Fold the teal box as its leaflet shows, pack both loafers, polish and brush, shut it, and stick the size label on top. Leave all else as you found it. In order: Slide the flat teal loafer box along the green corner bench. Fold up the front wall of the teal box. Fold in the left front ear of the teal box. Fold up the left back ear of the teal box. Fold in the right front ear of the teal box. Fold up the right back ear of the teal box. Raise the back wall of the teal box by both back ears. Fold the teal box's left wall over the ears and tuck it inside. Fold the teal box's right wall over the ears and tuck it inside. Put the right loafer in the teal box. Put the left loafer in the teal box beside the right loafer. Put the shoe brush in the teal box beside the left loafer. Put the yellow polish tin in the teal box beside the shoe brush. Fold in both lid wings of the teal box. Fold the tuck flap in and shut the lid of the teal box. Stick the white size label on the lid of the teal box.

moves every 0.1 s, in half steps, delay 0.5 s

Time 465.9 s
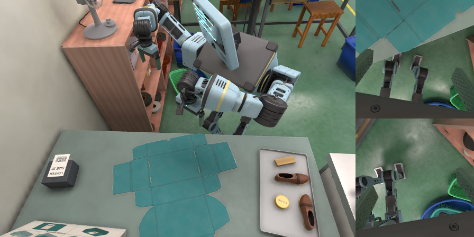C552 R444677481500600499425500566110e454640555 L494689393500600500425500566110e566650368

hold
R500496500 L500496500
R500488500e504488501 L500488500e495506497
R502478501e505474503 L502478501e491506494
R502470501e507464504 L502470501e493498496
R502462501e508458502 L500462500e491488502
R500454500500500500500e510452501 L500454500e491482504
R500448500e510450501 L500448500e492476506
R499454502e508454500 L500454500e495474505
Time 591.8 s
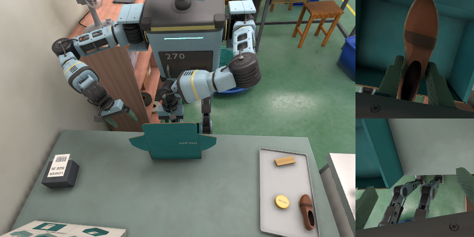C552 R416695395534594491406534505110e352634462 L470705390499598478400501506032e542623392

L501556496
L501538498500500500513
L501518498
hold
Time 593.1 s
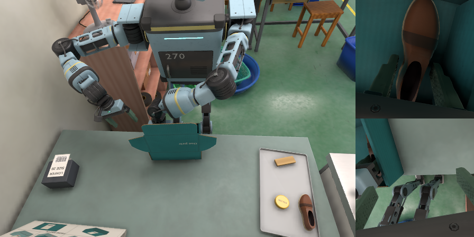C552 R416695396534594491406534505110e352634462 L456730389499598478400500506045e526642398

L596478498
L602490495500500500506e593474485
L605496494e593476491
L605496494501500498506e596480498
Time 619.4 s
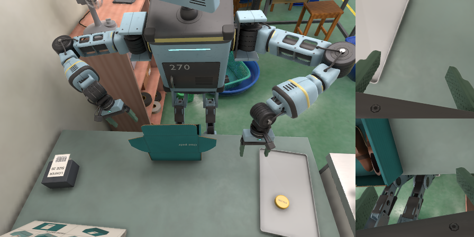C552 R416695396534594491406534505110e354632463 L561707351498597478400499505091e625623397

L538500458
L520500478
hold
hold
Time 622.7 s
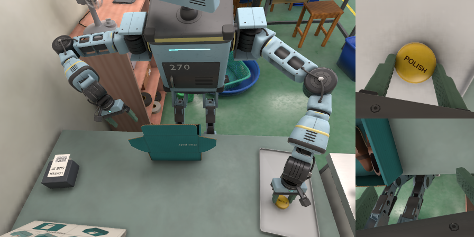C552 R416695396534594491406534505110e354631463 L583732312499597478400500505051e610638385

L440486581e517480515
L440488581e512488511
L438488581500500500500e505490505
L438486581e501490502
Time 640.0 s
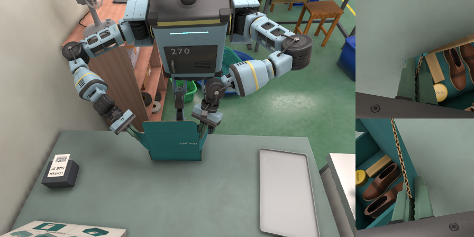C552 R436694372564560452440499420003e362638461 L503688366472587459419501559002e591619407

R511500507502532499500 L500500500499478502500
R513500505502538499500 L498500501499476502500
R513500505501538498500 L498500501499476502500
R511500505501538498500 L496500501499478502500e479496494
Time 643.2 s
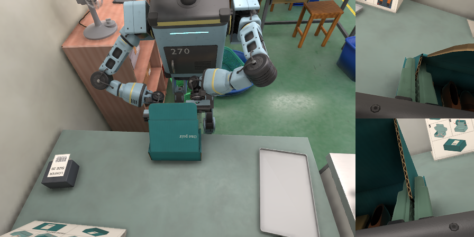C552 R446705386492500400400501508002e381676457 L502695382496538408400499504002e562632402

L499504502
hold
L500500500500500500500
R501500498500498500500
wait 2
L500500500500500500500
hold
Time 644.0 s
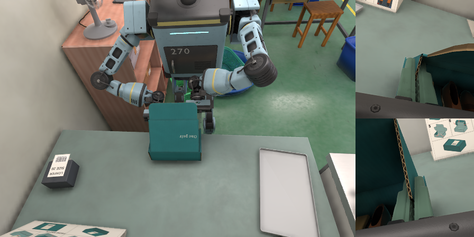C552 R446705386492500400400501508002e381676457 L503695382496539408400499504002e562632402

hold
hold
L500500500500500500528
hold
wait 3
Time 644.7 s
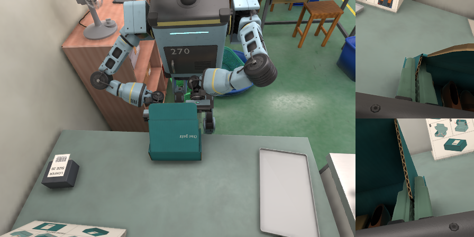C552 R446705385492500400400501508002e380676457 L503695382496539408400499504002e562632402

L503498521502502501500
L504494549508504500500
L520492551515508498500e523486500
L542494536520514495505e560466501
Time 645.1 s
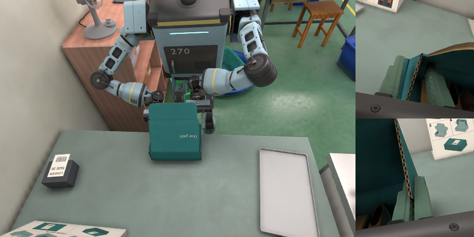C552 R446705385493501400400501507002e380676457 L503695382496539408400499504030e562632402

L560498509524522494500e598446511
L566502486526526494506e630442525
L553494472524528494500e637458537
L532486471523528491508e617466543
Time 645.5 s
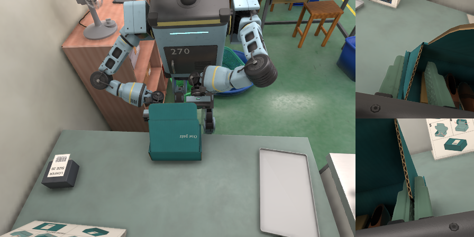C552 R446705385493501400400501507002e380676457 L503694389494543410400499506030e563633402

L518478472521530489500e582452542
L508472469519530489507e556442537
L505476472519530489500e545450532
L505472472519532489508e540464531
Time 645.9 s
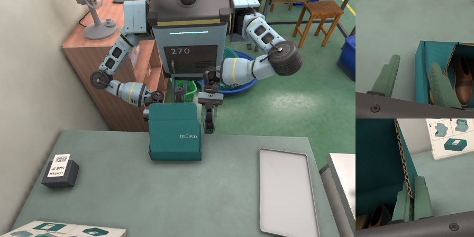C552 R446705385493501400400501507002e380676457 L516694389483559421403501522041e582623404

L505472472519532489500e524462527
L503472474519530489505e510464519
L495472480518530486500e496466509
L489478485515532483504e485486496
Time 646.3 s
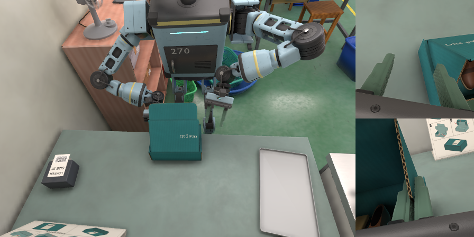C552 R446704385493500400400501507002e380676457 L520689383472572437410503544056e602613413

L480476491511534482500e476488490
L472482497509532480500
L463480501507532479500
L458484504506532479504
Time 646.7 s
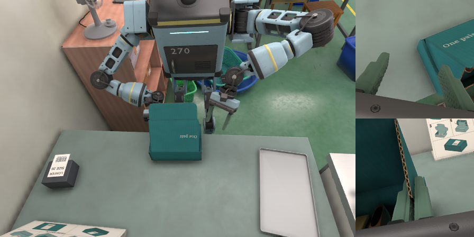C552 R446704385493500400400501507002e380676457 L520683377466582455423502563069e607605418

L457484505502530478500
L455484505502530478503
L456482503502530478500
L456484503502532478500
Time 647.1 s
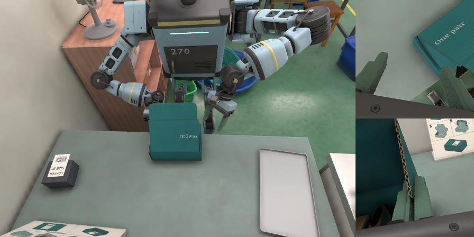C552 R446704385493500400400500507002e380676457 L515678375468590470441506580073e602601417

L456484503504532478500
L456484503504530478504
L453482504502530478500e427486496
L449484505502530478500
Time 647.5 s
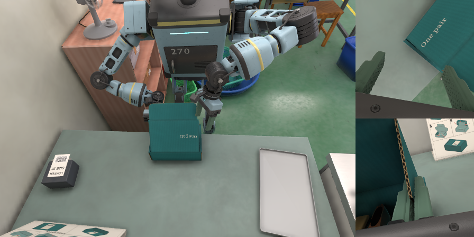C552 R446704385493500400400500507002e380676457 L506674376478595478463512592080e589597412

L437490511501524482500
L426500516501516490500
L428506516502508494500
L438508515e436506506
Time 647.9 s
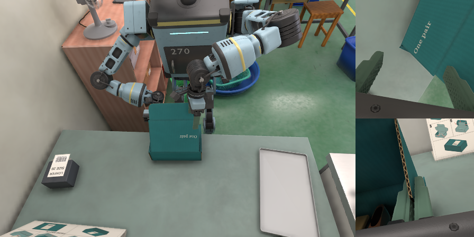C552 R446704385493500400400500507002e380676457 L496670377490598484488514598084e575596409

L460506510e459502506
L484502504
hold
hold
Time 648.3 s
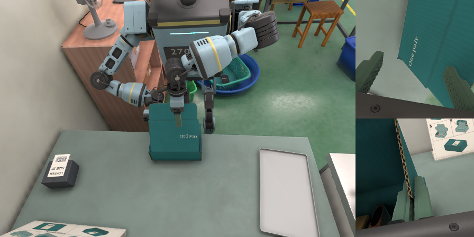C552 R446704385493500400400500507002e380676457 L481669380499599486506514599084e557596408

L500500500
hold
L500506506
L500520525
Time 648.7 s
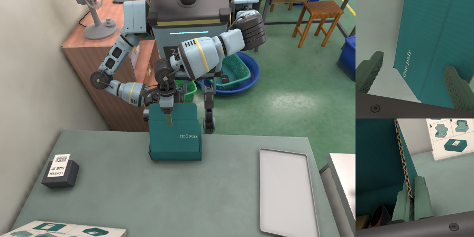C552 R446704385493500400400500507002e380676457 L474670381499599486506514599084e547597409

L501540537
L501560537
L501572527e494524492
L502564509e491522494
L502550494498500499500e489520495
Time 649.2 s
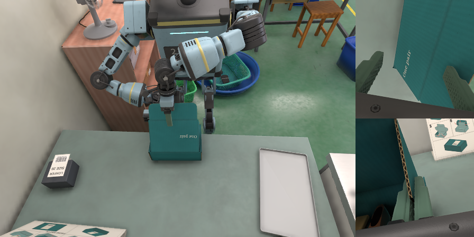C552 R446704385493500400400500507002e380676457 L474670382499599486506514599084e548597409

L500546484
L499542479498500501486
R500496500 L500534485496500501500
L500522492492500500468
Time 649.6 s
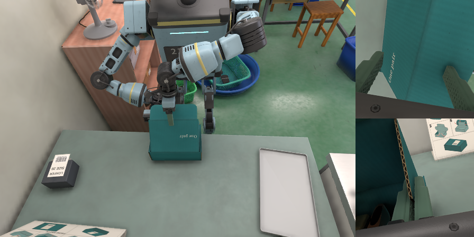C552 R446705386493500400400500507003e381676457 L475681389499599487506513599084e547601408

L499518496490500499500
L500514492485500500480
L500512492483500502500
L499512496485500500500
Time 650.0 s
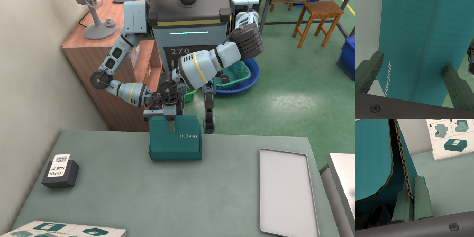C552 R446705386493500400400500507002e380676457 L475689387499599487506513599084e546606407

L499512496492500500500
hold
hold
R502500501501500498515 L501506498
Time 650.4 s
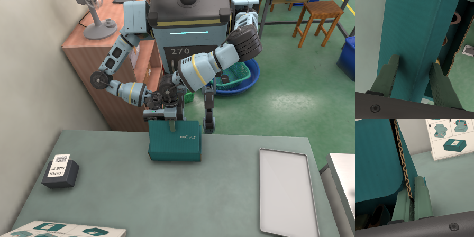C552 R446704385492500400400500508003e380676457 L475693386499598481506519598043e545606407

hold
hold
hold
hold
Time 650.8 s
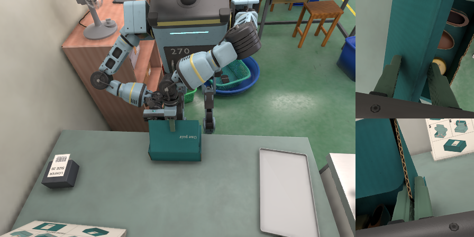C552 R446705385492500400400500508002e381676457 L475694385498596472506528596037e543604408

R500500515
R501500535
R503500561
R502500579e491510529
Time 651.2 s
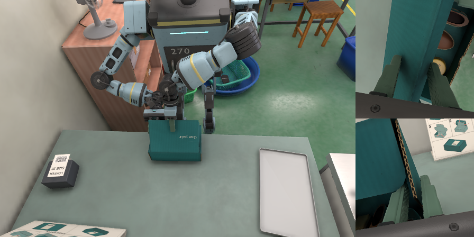C552 R446704386492500400400501508017e381676457 L475694385498596472506528596037e543604408

R487492573e480498530 L501510502494500500500
R465482555e466480535 L502518509483500502500e481486510
R444474533e451458539 L501526513475498502500e475490510
R430468515e444440541 L502528515469498500500e474508506
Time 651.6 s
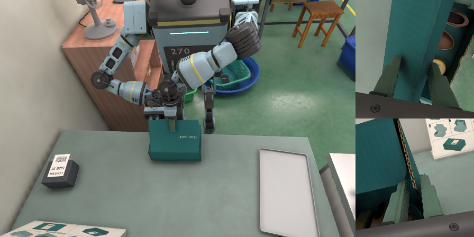C552 R446704391492500400400501508017e380677458 L475694385498596472506528596038e543604408

R433470503e449440538 L502532517467500502500e473524501
R448478501e463452532 L502534515465500501500e472536497
R471488501 L500534515465500501500e470550496
R490494499 L501534513466500504505e472558497
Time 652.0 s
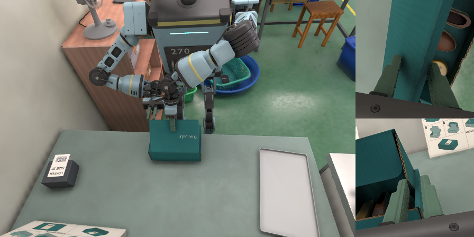C552 R442702405492500400400501508017e376676466 L475696387497593464506536593037e542603409

L501528513481500503500e487550495
L501520513500500500509e506534491
L501512511519498499500e529526485
L502506509530498497505e546526481
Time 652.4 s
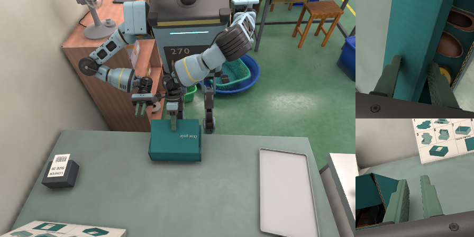C552 R429696407492500400400501508017e365664474 L475702390497581442505558581037e536607409

L502504509535500499500e546520483
L502502509535500499505e538510487
L502502509536500497500e531508492
L502500509536500497503e527508492
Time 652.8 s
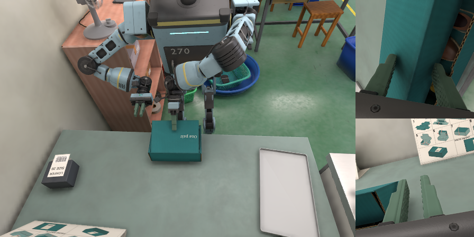C552 R429696407492500400400501508017e364663475 L475707393496576435505566575050e533616408

L501500511537500499500e524510494
L501502511537500499504
L500498508535500499500
L502500509535500499500
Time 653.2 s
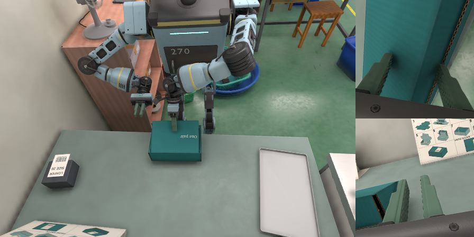C552 R429696407492500400400501508017e364663474 L475708395497588453505548588061e542620405

L502508509530500497500
L502518509519500499500
L502520509511500499500
hold
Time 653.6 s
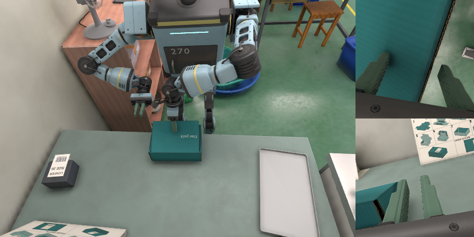C552 R429696407492500400400501508017e364663474 L475707397498598481506519598069e547622403

hold
hold
L500504500
L500510500
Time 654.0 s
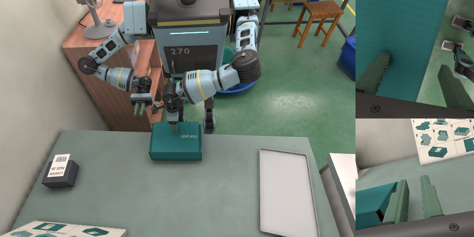C552 R429696407492500400400501508017e364663474 L475709399499600499506501600069e549627403

L499514502
L500514500
L500512500
L500512500
L500514500
